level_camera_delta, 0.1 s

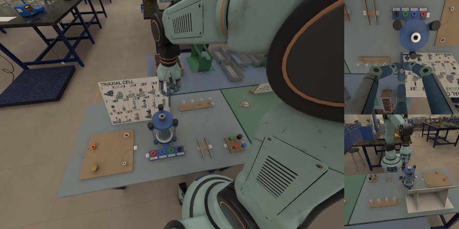R -13 379 388, 0 100 1, -94 0 35, 7, tips 0 -11 146, 10 6 147, -10 6 146. Base. Camera 718, 0 82 57, 100 0 0

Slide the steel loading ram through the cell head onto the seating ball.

R478479462499500500493t500510495i487492492m513493492 B500500500
